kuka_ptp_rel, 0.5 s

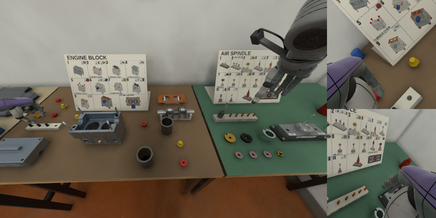R joints 155 65 -112 121 72 -105 108, 469 -335 1044, 0 0 -100, 50 -87 0, 96, tips 15 -12 123, 21 106 124, 4 106 125, -12 107 122. L joints 125 79 -113 59 128 -47 -49, 512 582 877, 0 0 -100, -97 23 0, 13, tips 15 -27 124, 15 -66 125, 6 -43 74, -10 -40 66. Torso joints 381. Base. Head 0 45. Camera 183 0 1263, 71 0 -71, 0 -100 0

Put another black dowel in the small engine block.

L: PTP_REL {A1 -4.40, A2 -1.42, A3 0.69, A4 -2.15, A5 4.01, A6 2.15, A7 -3.38}
L: GRIP(12.3)
